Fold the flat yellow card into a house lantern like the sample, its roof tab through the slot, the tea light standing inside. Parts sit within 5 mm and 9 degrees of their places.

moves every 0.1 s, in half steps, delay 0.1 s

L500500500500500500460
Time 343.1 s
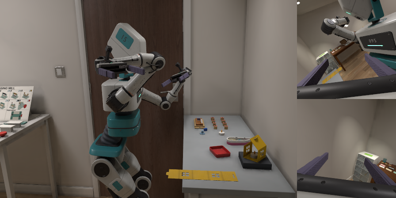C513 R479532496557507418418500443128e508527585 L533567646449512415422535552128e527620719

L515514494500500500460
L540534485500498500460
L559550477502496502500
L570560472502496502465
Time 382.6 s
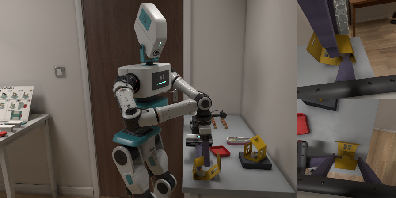C513 R559633501506600499487499401079e481580497 L553648508488562423401500515000e582597632

R500502498
hold
hold
hold
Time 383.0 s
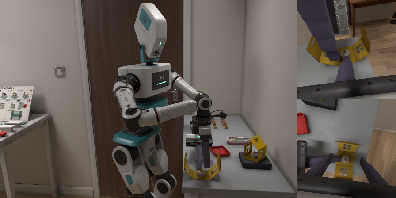C513 R558633501506600499487499401097e481580497 L553648508488562423401500515000e582597632

hold
hold
R494464501504516497531
R488430502509534493500
R484428502509546491500
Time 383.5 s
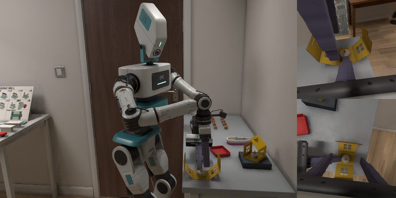C513 R558628501508600500479502402097e479578496 L553648508488562423401500515000e582597632

R482446502511554491500
R482470502513556492500
R482488502513556492500
R484496502511558491500
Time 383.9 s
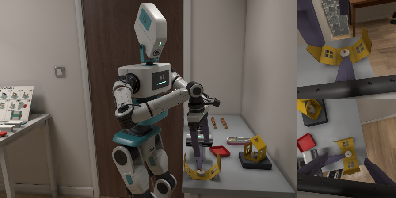C513 R553618502516599503443512419128e471577495 L553648508488562423401500515000e582597632

R484498502511558491500
R484498502513558490500
R484496500513558490500
R484496500511556491500
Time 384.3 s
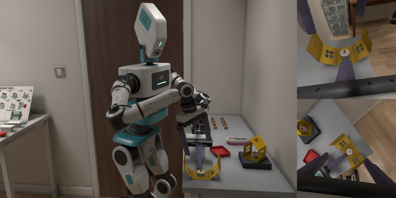C513 R550616503525597503415524452128e461577494 L553648508488562423401500515000e582597632

R484498500511556491500
R482498498513558490500e455488502
R482502498513556490500e449482502
R484532498508542481500e430480509
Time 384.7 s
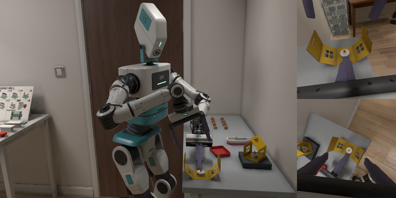C513 R546615502533594499406533495128e451575495 L553648508488562423401500515000e582597632

R486564500503526472500e403478520
R488582500500512468500e402464524
R496580500498502469500
R520548499499498480500
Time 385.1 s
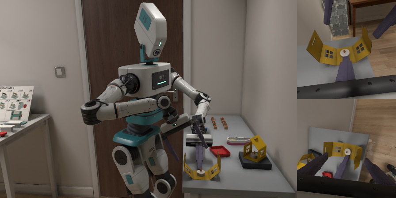C513 R543629503551586494415551512128e433569499 L553648508488562423401500515000e582597632

R549512494499498490500
R574486489
R580476488501500506500
R560492491503500525500
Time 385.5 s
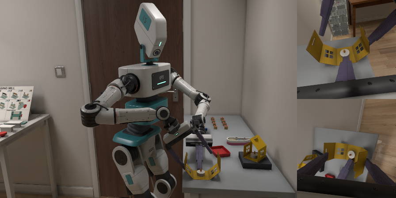C513 R555631501557582494418557510128e445580498 L553648508488562423401500515000e582597632

R535514494505500541500
R516530498506500549500
R506538499506500551500
R496546500505500553500
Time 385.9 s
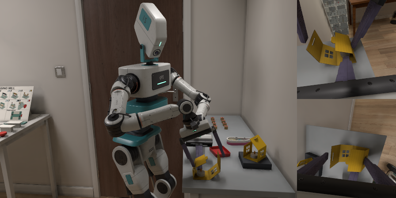C513 R561634501529596498405529512128e472586498 L553648508488562423401500515000e582597632

R490546501504500549484
R482526502502500531500
R476504501501500510461
R472488501
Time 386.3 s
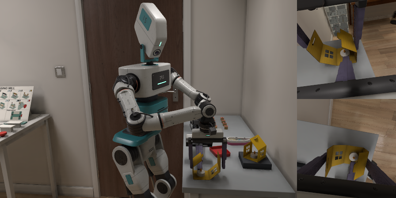C513 R559641501500600501401500512123e484586500 L553648508488562423401500515000e582597632

R474482501
R484488502
hold
hold
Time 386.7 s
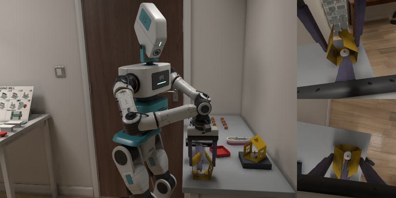C513 R554638502501600501401501512089e480585499 L553648508488562423401500515000e582597632

hold
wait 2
R502500498
hold
hold
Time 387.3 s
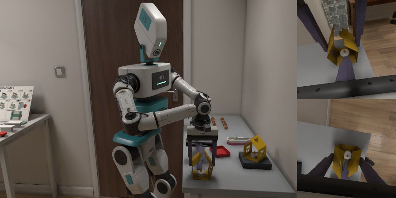C513 R554638502500600501401500512089e480585499 L553648508488562423401500515000e582597632

hold
R502502498500500500497
hold
hold
hold
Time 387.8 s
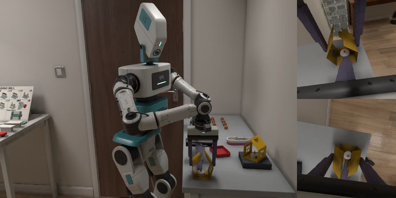C513 R554638502500600501401500512086e480585499 L553648508488562423401500515000e582597632

R500500500500500500497
hold
R500502498500500500497
R500502498
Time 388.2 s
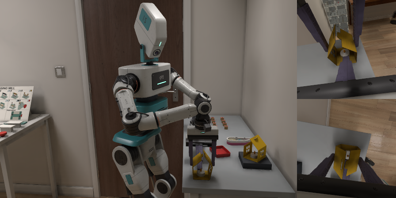C513 R554637502501600501401501512080e480585499 L553648508488562423401500515000e582597632

R500502498500500500497
hold
R500502498500500500497
hold
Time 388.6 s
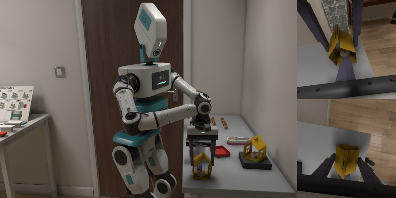C513 R554637502501600500401501512074e480585499 L553648508488562423401500515000e582597632

hold
hold
R496502500
R492502501
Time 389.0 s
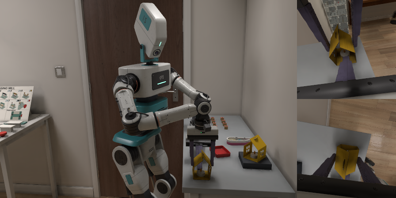C513 R554638502501600500401501512075e480585499 L553648508488562423401500515000e582597632

hold
hold
hold
R500500500500500502495
hold
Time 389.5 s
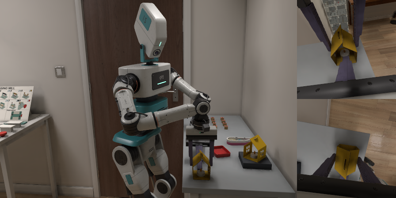C513 R553638502501600500401501512075e479585499 L553648508488562423401500515000e582597632

R500502498
hold
R500502498
hold
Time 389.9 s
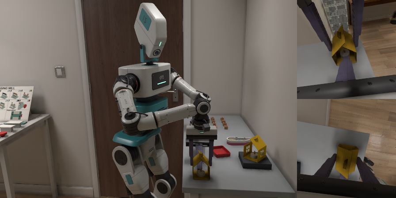C513 R553637502500600500401500512070e479585499 L553648508488562423401500515000e582597632

hold
hold
R500502498500500500530
hold
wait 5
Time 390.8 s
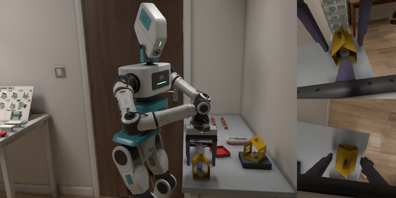C513 R553638502500600500401500512100e479585499 L553648508488562423401500515000e582597632

hold
R502490500 L503516504
R502468498e503478492 L505506505504496499500
R502448498e502460486 L507496507
R500436498e502448484 L505486509504496500500
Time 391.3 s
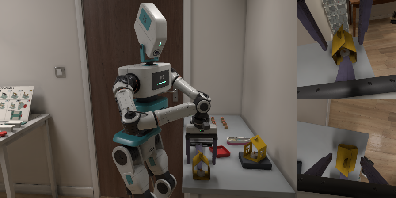C513 R553633502500600500401500512100e480581497 L554648509490563423401500514000e582597633

R496432500500500496500e494442483 L504470517506498501500
R492430501501500492500e478446483 L506458535508498499500
R486436502500500486500e462462485 L505444543510500497500
R479446503499500480500 L505430541510500497500
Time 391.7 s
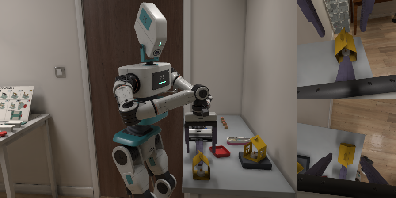C513 R552618502505600500401505512100e475570494 L555640515491567426401500512000e587592635

R475452503497500475500 L503422537510500499500
R475454503497500473500 L504418535510500499500
R477460503497500475500 L504422529510500499540e524442501
R480468501498500482500 L503434523508502499540
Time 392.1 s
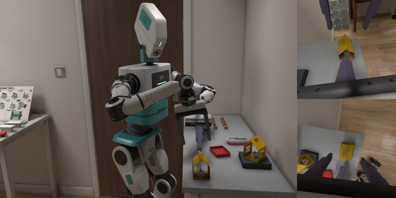C513 R547607502523597497404524512100e459567492 L556623522492572431401500512000e593581637

R488478500500500488500 L502456514506502499540
R496490501 L501482506504500500540
L500496500500500500540
L500502500500500500531
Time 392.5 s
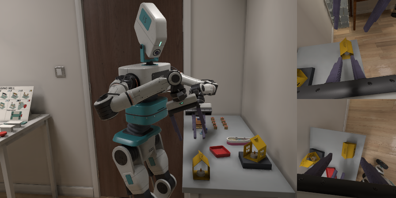C513 R545603503531595496406531512100e454565493 L556615525492574434401500512049e595577636

L500502500
hold
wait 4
R498500500
hold
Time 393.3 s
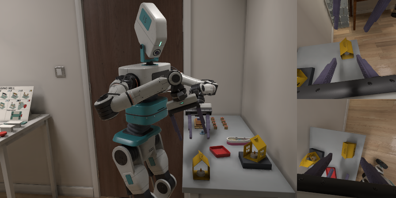C513 R545603503531595497406531512100e454565493 L556616525492574434401500512070e594577636

hold
hold
hold
hold
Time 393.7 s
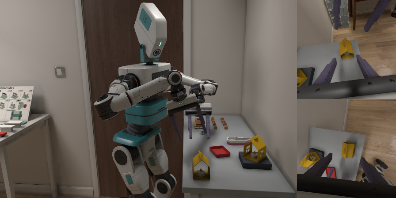C513 R544603503531595497406531512100e454565493 L556616525492574434401500512070e594577636

hold
hold
hold
hold
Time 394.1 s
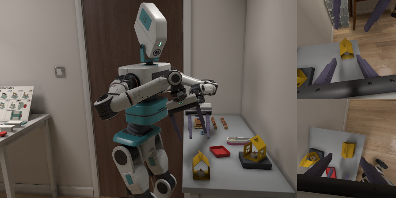C513 R544603503531595497406531512100e454565493 L556616525492574434401500512070e594577636

done
